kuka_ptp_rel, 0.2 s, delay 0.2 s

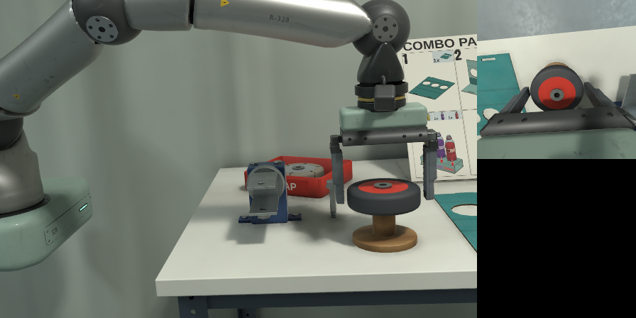R joints 33 61 45 56 -39 76 -86, 702 -164 73, 0 0 -100, -100 0 0, 110. Torso joints 483. Camera 599 -936 304, -12 97 -22, 99 11 -8

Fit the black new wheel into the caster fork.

PTP_REL {A1 0.01, A2 -0.03, A3 0.00, A4 0.05, A5 0.00, A6 -0.02, A7 0.02}
